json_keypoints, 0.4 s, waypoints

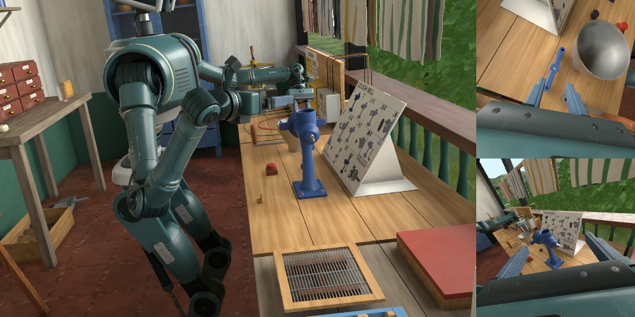R 380 -324 356, 60 79 -14, 80 -60 1, 110. L 494 451 105, 8 -55 -83, -95 -30 10, 40. Base. Camera 418 -1310 560, -11 94 -33, 99 8 -11
{"right": {"points": [308.2, -418.7, 373.3, 327.9, -284.7, 356.0, 431.7, -363.0, 356.7]}, "left": {"points": [484.3, 517.1, 204.6, 465.8, 441.8, 108.2, 523.0, 459.7, 102.1]}, "base": [0.0, 0.0, 0.000]}

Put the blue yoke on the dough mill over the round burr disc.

{"right": {"points": [308.1, -418.6, 373.4, 327.7, -284.7, 356.0, 431.6, -362.9, 356.8]}, "left": {"points": [494.0, 488.4, 181.2, 470.6, 433.8, 72.6, 530.3, 441.4, 72.6]}, "base": [-0.1, 0.0, 0.000]}
